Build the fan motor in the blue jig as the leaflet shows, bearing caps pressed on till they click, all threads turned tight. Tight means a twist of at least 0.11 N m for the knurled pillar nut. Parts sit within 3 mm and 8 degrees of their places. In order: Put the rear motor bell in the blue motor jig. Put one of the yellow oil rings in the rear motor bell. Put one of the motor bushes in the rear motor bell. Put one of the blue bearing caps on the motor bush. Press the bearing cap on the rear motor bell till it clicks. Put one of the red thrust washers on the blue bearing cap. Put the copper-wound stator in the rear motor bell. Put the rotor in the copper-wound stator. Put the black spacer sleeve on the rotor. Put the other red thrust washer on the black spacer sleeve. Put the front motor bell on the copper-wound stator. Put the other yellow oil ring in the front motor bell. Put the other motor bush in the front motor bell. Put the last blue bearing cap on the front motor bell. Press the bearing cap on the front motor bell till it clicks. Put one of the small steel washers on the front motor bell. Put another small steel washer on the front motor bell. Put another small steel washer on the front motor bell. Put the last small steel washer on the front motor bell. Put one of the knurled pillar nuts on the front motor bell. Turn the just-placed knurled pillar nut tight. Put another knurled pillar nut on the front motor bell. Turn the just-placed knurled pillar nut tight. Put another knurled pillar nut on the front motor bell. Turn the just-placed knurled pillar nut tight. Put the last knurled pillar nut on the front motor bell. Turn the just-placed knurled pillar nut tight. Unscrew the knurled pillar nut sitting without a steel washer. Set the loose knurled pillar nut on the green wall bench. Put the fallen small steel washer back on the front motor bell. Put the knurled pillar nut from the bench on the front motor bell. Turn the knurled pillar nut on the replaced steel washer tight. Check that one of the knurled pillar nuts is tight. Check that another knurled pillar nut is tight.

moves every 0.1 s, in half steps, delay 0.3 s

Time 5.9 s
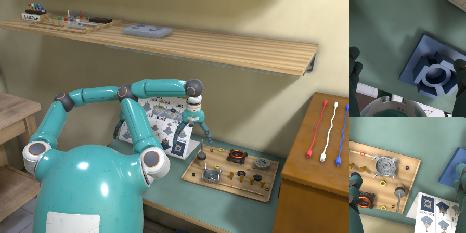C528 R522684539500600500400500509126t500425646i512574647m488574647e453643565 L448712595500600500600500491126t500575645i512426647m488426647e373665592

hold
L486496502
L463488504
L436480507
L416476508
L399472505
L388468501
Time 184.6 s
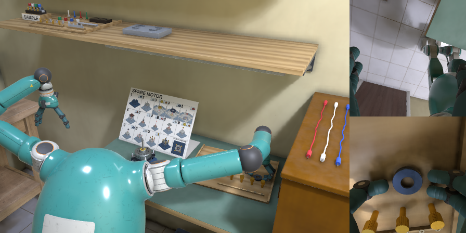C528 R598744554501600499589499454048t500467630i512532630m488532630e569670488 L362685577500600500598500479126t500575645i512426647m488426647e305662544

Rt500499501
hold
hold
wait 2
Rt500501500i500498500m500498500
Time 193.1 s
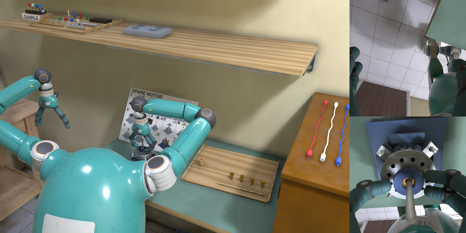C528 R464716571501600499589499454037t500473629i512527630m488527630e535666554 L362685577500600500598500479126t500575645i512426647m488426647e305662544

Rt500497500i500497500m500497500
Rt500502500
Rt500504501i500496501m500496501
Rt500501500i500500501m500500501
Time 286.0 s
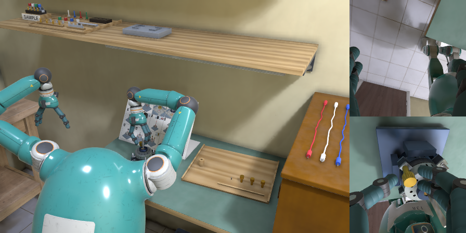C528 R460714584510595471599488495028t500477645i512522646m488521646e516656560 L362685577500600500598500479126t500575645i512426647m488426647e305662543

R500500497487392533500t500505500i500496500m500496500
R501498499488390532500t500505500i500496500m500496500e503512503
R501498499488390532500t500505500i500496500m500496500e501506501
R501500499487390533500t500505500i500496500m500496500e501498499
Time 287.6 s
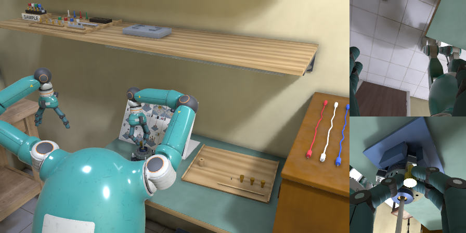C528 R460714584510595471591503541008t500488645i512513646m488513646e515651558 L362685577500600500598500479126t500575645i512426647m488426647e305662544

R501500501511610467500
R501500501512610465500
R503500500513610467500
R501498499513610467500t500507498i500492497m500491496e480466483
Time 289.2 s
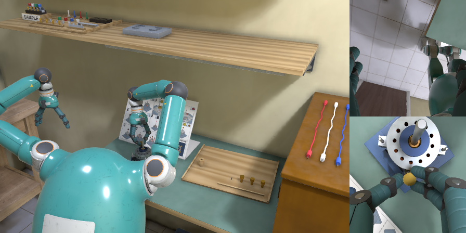C528 R461714584510595471410496456008t500487646i512512646m488511645e504634550 L362685577500600500598500479126t500575645i512426647m488426647e305662544

R499500501497492503500t500504498i500498499m500499500e516520512
R499500501493454514500t500499500i500501500m500501500
R499500501490412525500t500498500i500502500m500502500
R499500501488392532500t500497500i500502500m500504500
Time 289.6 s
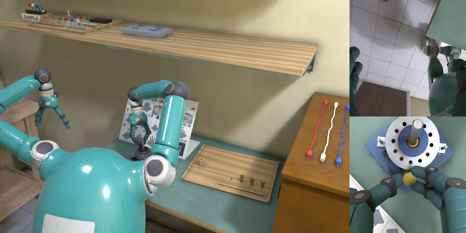C528 R461714584509595471411495454008t500487646i512513646m488511645e506635551 L362685577500600500598500479126t500575645i512426647m488426647e305662543

R499502501487388533500t500497500i500503500m500504500
R500502500488388532500t500492500i500507500m500508501
R500500500488388532500t500494500
R497500500487392533500i500504500e512526511
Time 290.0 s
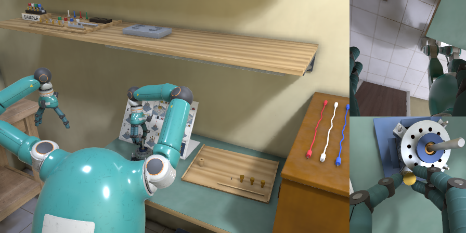C528 R461715584510595471478474406016t500483646i512517646m488515645e511643555 L362685577500600500598500479126t500575645i512426647m488426647e305662543

R497502500487394533500m500503501
R499500499488392532500
R499500499489388533500e511526509
R499500499488388535500
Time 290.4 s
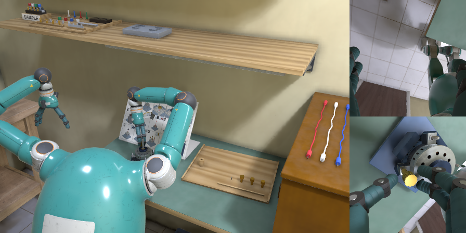C528 R460714584509595471558471424027t500477646i512521646m488521646e514650558 L362685577500600500598500479126t500575645i512426647m488426647e305662544

R500500497487390533500
R500500497488390532500
R499500499488388532500e505526509
R500500497487388533500
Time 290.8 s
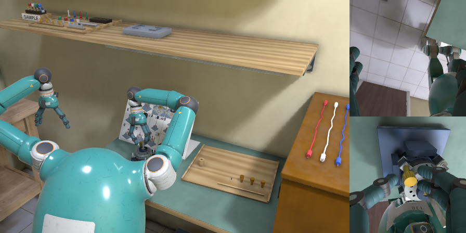C528 R460714584509595471598486486027t500477646i512522646m488521647e517656560 L362685577500600500598500479126t500575645i512426647m488426647e305662544

R500500497487388533500t500504500i500497500m500497500
R501502499488390535500t500506500i500495500m500495500
R501500499488390535500t500506500m500495500e504510502
R501500499487388533500t500506500i500495500m500495500e500500500
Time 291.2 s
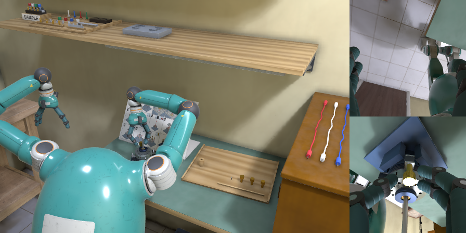C528 R460714583510595471569514571024t500479646i512520646m488520647e518663562 L362685577500600500598500479126t500575645i512426647m488426647e305662543

R501498499488388532500t500506500i500495500m500495500e499494499
R501500501488388535500t500506500i500495500m500495500e501506501
R501500501488394532500t500501499i500495500m500499500
R501500501492430521500t500503499i500499500m500499500e500510503
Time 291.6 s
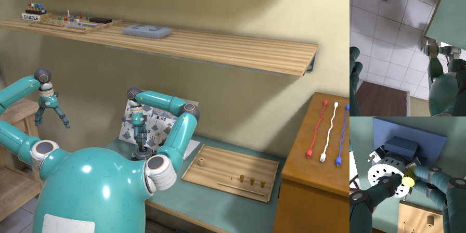C528 R461714583510595471500529596013t500485646i512515647m488515647e519664563 L362685577500600500598500479126t500575645i512426647m488426647e305662543

R500502500498478507500t500508497i500498499m500497499e500490497
R500500500505534490500t500512496i500496498m500493498e498468491
R499500501509580476500t500514494i500493497m500491496
R497500503510600469500e494466490
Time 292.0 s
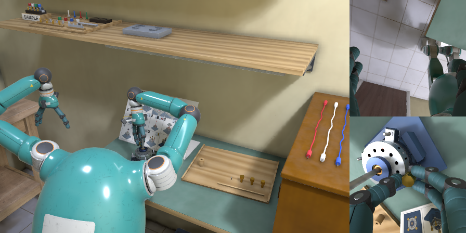C528 R461714583510595471450530581011t500486646i512513647m488513647e519666563 L362685577500600500598500479126t500575645i512426647m488426647e305662544

R499500501513600470500
R500498500525568486500
R500496497538528504500t500510496i500497499m500492497
R502496493545506511500t500511495i500497499m500490496
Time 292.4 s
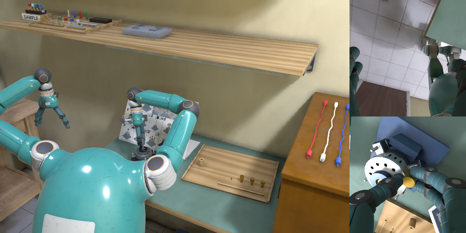C528 R461715583510596473521525595008t500488646i512511645m488513647e518658561 L362685577500600500598500479126t500575645i512426647m488426647e305662543

R502496493545500511500t500511495i500496499m500489496
R500496497528498507500
Rt500510496
R499496501501500501500
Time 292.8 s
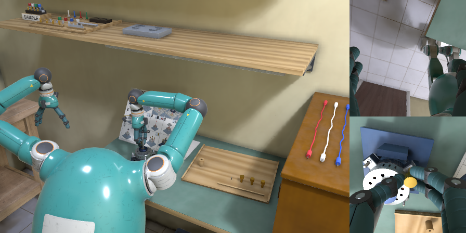C528 R461714582502600503525496597007t500489645i512512646m488514647e528654554 L362685577500600500598500479126t500575645i512426647m488426647e305662543

hold
hold
R500500500500506500500t500513494i500492496m500486494
R500502500500514500500t500523488i500484493m500478490
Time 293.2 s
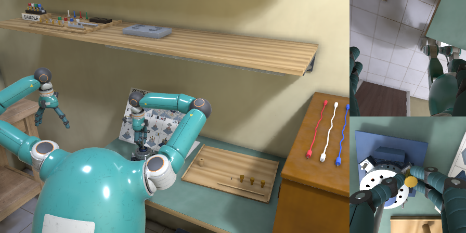C528 R461714582501600505525495597007t500489645i512511646m488514647e529654553 L362685577500600500598500479126t500575645i512426647m488426647e305662544

R499502501501540499500t500530482i500478489m500472486
R499502501501568499500t500525486i500483492m500476488
R500502503500582500500t500521489i500487494m500478490
R500500503501584501500t500523487i500485493m500476488
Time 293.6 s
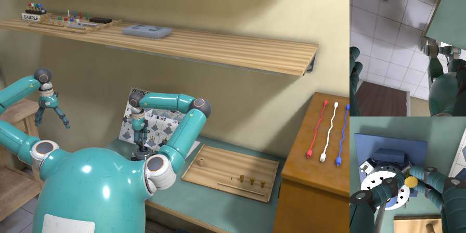C528 R461714583502600505539495592005t500490645i512509645m488514647e529653553 L362685577500600500598500479126t500575645i512426647m488426647e305662544

R500500503501584501500t500526484i500483491m500473486
R500500503500584500500t500529482i500481490m500471485e486480496
R500500503500584500500
R500500503501584501500
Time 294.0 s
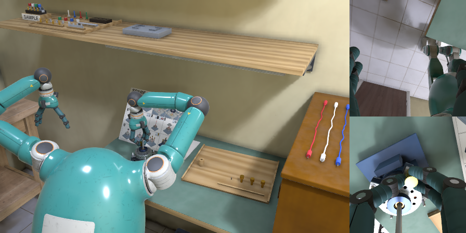C528 R460715583504600502589495546004t500490645i512509645m488514647e526651553 L362685577500600500598500479126t500575645i512426647m488426647e305662544

R500500503501584501500m500471484
R499500501501578501500e490484495
R499500501501550499500
hold
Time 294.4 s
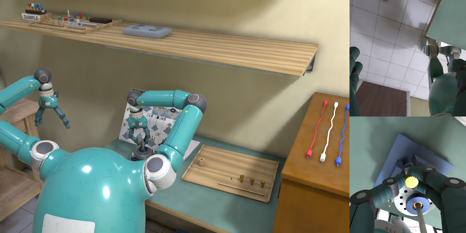C528 R460715584505600499599495486004t500491644i512509645m488514647e524648552 L362685577500600500598500479126t500575645i512426647m488426647e305662544

R499500499500504500500
hold
Rt500521488i500487493m500476488
R497496497t500508497i500495498m500491497
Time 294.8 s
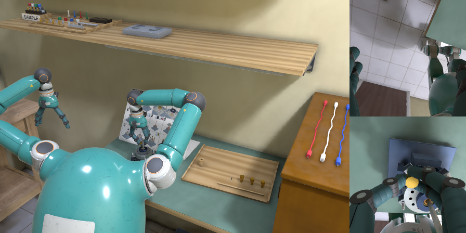C528 R460715584505600498596495471004t500491644i512508645m488514647e523646552 L362685578500600500598500479126t500575645i512426647m488426647e305662544

R498494494501500501500t500499500i500501500m500501500
R499494496t500498500i500502500m500502500
R500496497500494500500t500497500i500504500m500502500
R500498497500468500500t500497500i500505500m500503500
R499498496500442500500t500490500i500511501m500507500
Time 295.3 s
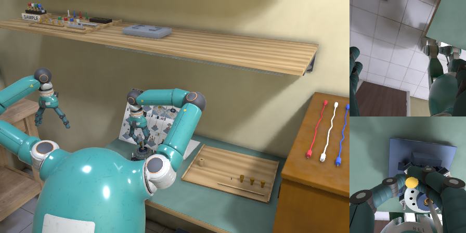C528 R460714584504600499596495471008t500488645i512509645m488517647e524646551 L362685578500600500598500479126t500575645i512426647m488426647e305662544

R499500496500430500500i500512501m500505499
R500500497499426499500m500502499e507510502
R501500499499426499500t500498500i500503500
R501498499500428500500m500499500
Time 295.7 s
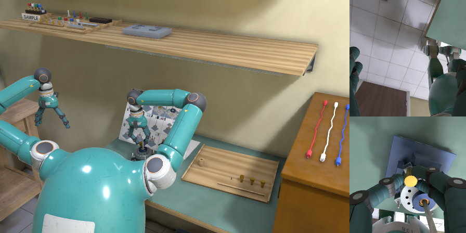C528 R460714583504600501600496506024t500480645i512519646m488522647e525648552 L362685577500600500598500479126t500575645i512426647m488426647e305662544

R501500499500426500500i500499500
R501502499500432500500t500504500i500497500m500496500e508510501
R500500500500458500500i500496500m500495500
R500500500t500504500i500496500m500495500
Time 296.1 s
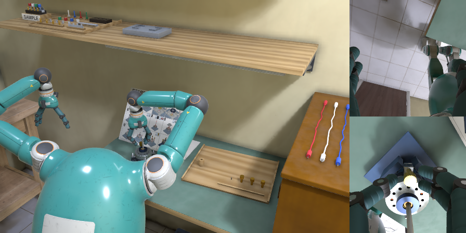C528 R460714583504600503585495552028t500478645i512522646m488522646e527651553 L362685577500600500598500479126t500575645i512426647m488426647e305662544

Rt500504500i500496500m500495500
Rt500504500i500496500m500495500
Rt500504500i500496500m500495500
Rt500504500i500496500m500499500
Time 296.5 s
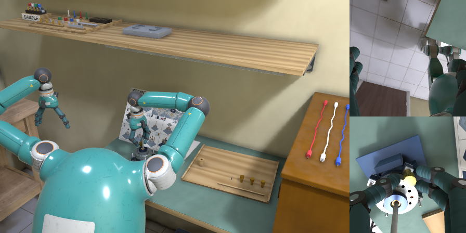C528 R460714583503600504569495572019t500482645i512519646m488517646e527651553 L362685577500600500598500479126t500575645i512426647m488426647e305662544

Rt500504500i500496500
Rt500499500i500496500
Ri500496501
Ri500496501
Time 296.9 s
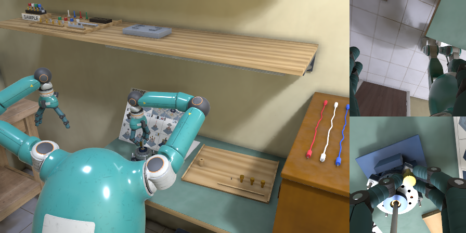C528 R460714583503600504569495572011t500486646i512513646m488515647e528651553 L362685577500600500598500479126t500575645i512426647m488426647e305662544

Ri500495500
Rt500501500i500498499
Rt500510496i500492496m500492497
Rt500516493i500488494m500487495
Rt500516493i500487494m500487495
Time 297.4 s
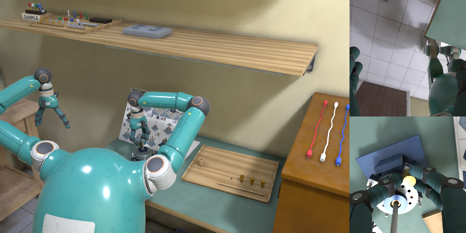C528 R460714583503600504569495572010t500485645i512509647m488515647e527651553 L362685577500600500598500479126t500575645i512426647m488426647e305662544

Rt500518491i500487494m500484493
Rt500520489i500488494m500481492
hold
Rt500520489m500480491
Ri500493497
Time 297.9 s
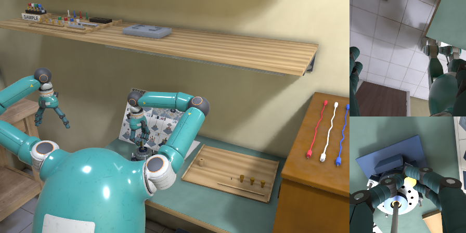C528 R460714583503600504569495572004t500488644i512504645m488514646e527652553 L362685577500600500598500479126t500575645i512426647m488426647e305662544

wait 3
R501496499
Ri500495498m500479491
hold
Rt500522488i500494497m500477489
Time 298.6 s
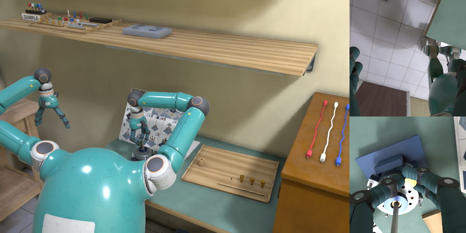C528 R460714583503600504569495572002t500489644i512501644m488514646e527652553 L362685577500600500598500479126t500575645i512426647m488426647e305662544

Rt500524486i500491495m500475487
Rt500527484i500489494m500472486
R499500499500502500500t500528483i500488494m500471485
R499502499500506500500i500489495m500470484
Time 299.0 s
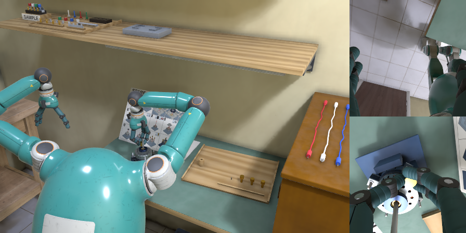C528 R460714583503600504569495572001t500489644i512501644m488514646e528651553 L362685578500600500598500479126t500575645i512426647m488426647e305662544

R499502499500526500500i500492497
R499502499500552500500
R499502501499566501500i500494498m500468483
R499502501500570503500e492486497
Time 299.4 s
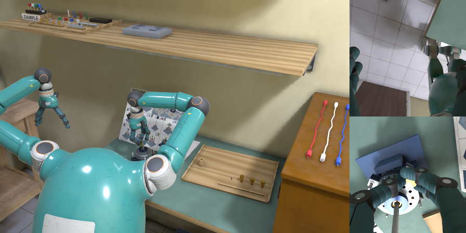C528 R460714583503600504572495569000t500490644i512498642m488514646e527651553 L362685577500600500598500479126t500575645i512426647m488426647e305662544

R499502501501560501500
R500502500500540500500t500527483i500497499m500466481
R500502500500528500500
R500502500500524500500
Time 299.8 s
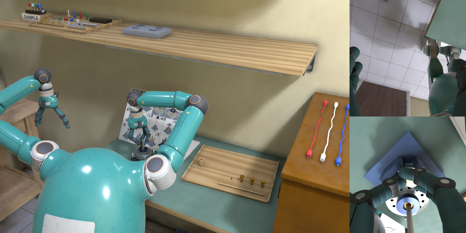C528 R460714583504600502597495525000t500491643i512496642m488515647e525648552 L362685577500600500598500479126t500575645i512426647m488426647e305662544

R500502500501524501500i500499500m500465480
R500502500501524501500
R500502500499524501500
R500502500499526501500i500501501
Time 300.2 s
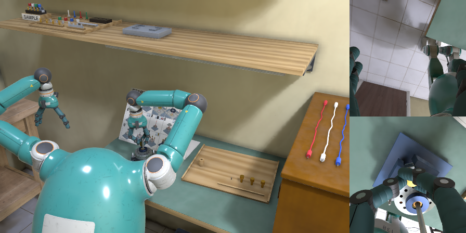C528 R460714583505600501600495508000t500492643i512495642m488515647e524648552 L362685577500600500598500479126t500575645i512426647m488426647e305662544

R501502501500526500500
R503502500500524500500
R503502500500524500500i500502502m500464479e499492496
R503502500501524501500
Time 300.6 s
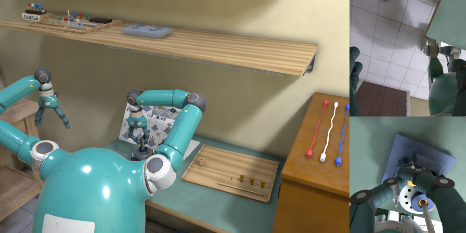C528 R460714583505600499599495488000t500493643i512495642m488515647e524647552 L362685577500600500598500479126t500575645i512426647m488426647e305662544

R501502499501518501500
Rt500526483i500504503m500464478
Ri500489492m500472487
hold
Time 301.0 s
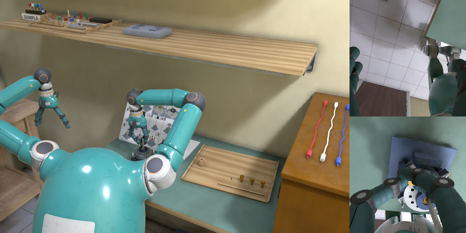C528 R460714583504600499596496472000t500493643i512494642m488514647e524646551 L362685577500600500598500479126t500575645i512426647m488426647e305662544

hold
R504504502499500499500t500522487i500493495m500477489
R505504503t500507496i500508502m500491495
R507504502t500490501i500523505m500505499
R507504502t500484502i500528506m500509500
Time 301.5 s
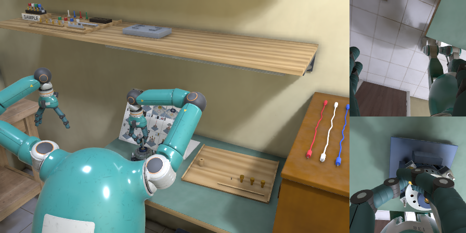C528 R460714583504600499596495471000t500493643i512493641m488512647e523646552 L362685577500600500598500479126t500575645i512426647m488426647e305662544

Rt500486503i500532507m500509500
Ri500535509m500508500
Ri500537509
Ri500537508m500502500
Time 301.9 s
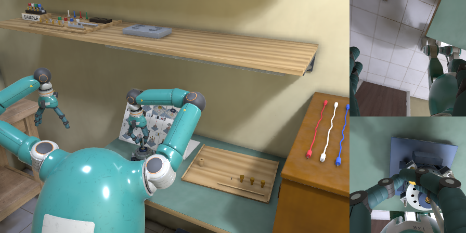C528 R459713584504600499596495471014t500480645i512501639m488521647e523646552 L362685577500600500598500479126t500575645i512426647m488426647e305662544

R504506496490500498500i500528505m500499500
R500502503475500496500i500497500m500498500
R497504505465500494500i500486499m500497500
R498504507462500493500i500484499
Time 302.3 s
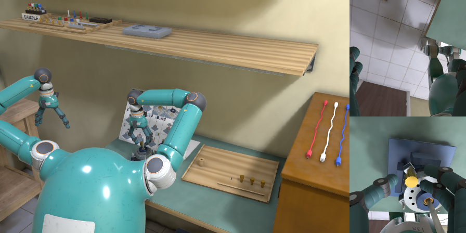C528 R461714584505600496596494471037t500478646i512538648m488524646e523647552 L362685577500600500598500479126t500575645i512426647m488426647e305662544

R500502503472500495500i500491499
hold
hold
hold
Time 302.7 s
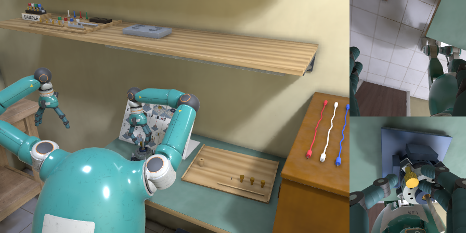C528 R461715584509595472595483474028t500477646i512523647m488522646e516652558 L362685578500600500598500479126t500575645i512426647m488426647e305662544

hold
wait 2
R501502501
hold
hold
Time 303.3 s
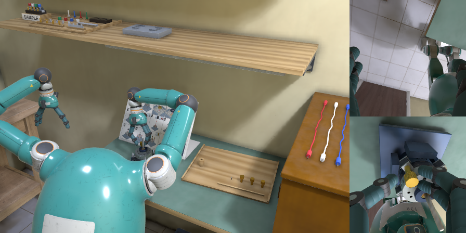C528 R461715584510595471595483474028t500477646i512522647m488521646e516652559 L362685577500600500598500479126t500575645i512426647m488426647e305662544

hold
hold
R500500500499494501500
R499500499496462511500
R499500499492428521500e505516506
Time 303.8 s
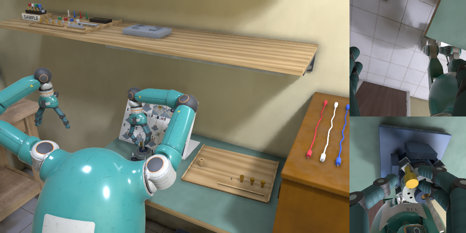C528 R461715584510595471595483475028t500477646i512522647m488521646e516652559 L362685577500600500598500479126t500575645i512426647m488426647e305662544

R501500499490412525500
R500500500490410528500t500505500i500496500m500496500
R501500499490410528500t500506500i500495500
R500500497490410528500t500506500i500495500m500496500e505520506
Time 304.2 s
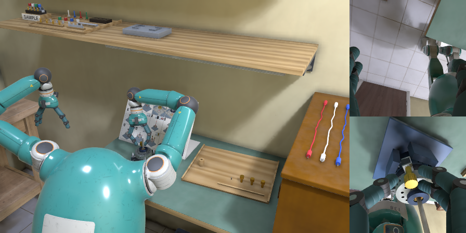C528 R461715584510595471596498527027t500478646i512522647m488521646e516655560 L362685577500600500598500479126t500575645i512426647m488426647e305662543

R500500497488410526500t500506500i500495500m500496500
R501500499490416525500t500506500i500495500m500496500
R501500501495448515500t500506500i500495500m500496500
Rt500501499i500495500m500495500
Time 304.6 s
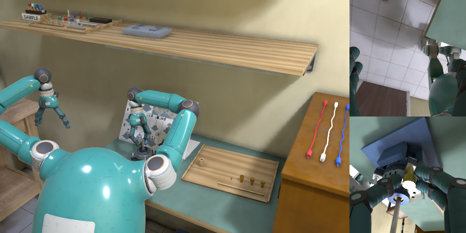C528 R461715584510595471558519580014t500485646i512516647m488516646e518661561 L362685577500600500598500479126t500575645i512426647m488426647e305662544

R500500500499498501500t500500499i500495500m500501500
R500502500500508497500i500495500m500501500
R500502500505546488500i500494500
R500500500510584475500t500505498i500498499m500496499e495470491
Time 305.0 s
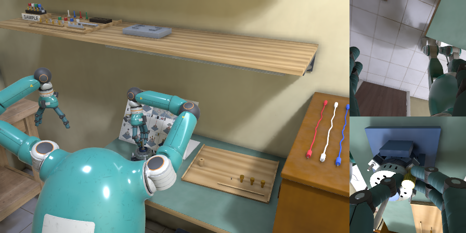C528 R461715584510595471544522587011t500485646i512511647m488515647e518663562 L362685577500600500598500479126t500575645i512426647m488426647e305662544

R499498501512604468500t500508497i500497498m500493498
R500500500511608467500t500508497i500497498m500492498
R500500500512608468500t500508497i500497498m500491497
R500500500513608467500m500489496e488466489
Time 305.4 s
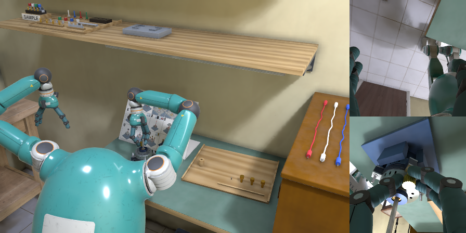C528 R461715584510595471584508554008t500487645i512507646m488515647e517658561 L362685578500600500598500479126t500575645i512426647m488426647e305662544

R500498500513608467500t500508496m500488495
R500498500512610468500t500509497m500487495
R500498500512608468500i500503502m500486495e485466486
R501498499511608467500t500508497m500485494
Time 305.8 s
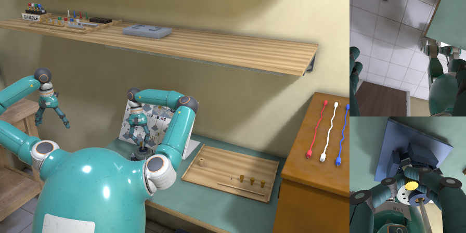C528 R461715584510595471596483476004t500489645i512503644m488516647e515652559 L362685578500600500598500479126t500575645i512426647m488426647e305662544

R501496499512608468500t500506498i500501501m500486495
R501498499512608468500t500507497m500485494e481464485
R500498497512610468500
R499498499512610468500t500508497i500501501m500484494
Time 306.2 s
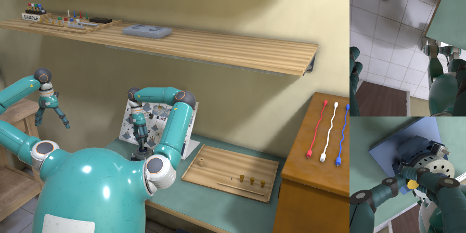C528 R461715585510595471533469411002t500490645i512500643m488516647e512645556 L362685578500600500598500479126t500575645i512426647m488426647e305662544

R499498499512608468500i500502501
R497500500513608467500i500505502m500485495
R497500500512608465500m500484494e478480490
R496500501510602469500e493496498
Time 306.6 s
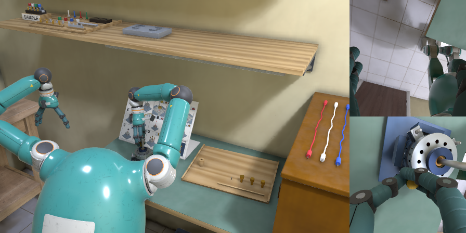C528 R462715584509595471461476411001t500490645i512498642m488517648e508638553 L362685577500600500598500479126t500575645i512426647m488426647e305662544

R497502503508564482500
R498502504505524493500
R498504504i500507504
hold
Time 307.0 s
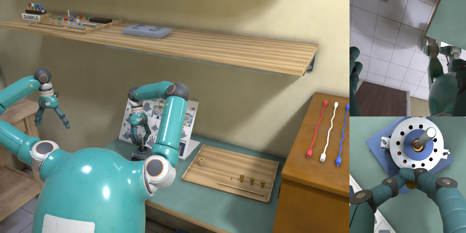C528 R462715584510595471411495456000t500490645i512497641m488518648e506636551 L362685577500600500598500479126t500575645i512426647m488426647e305662544

R499500501500500500500
hold
R500502503i500507503m500482493
Rm500480492
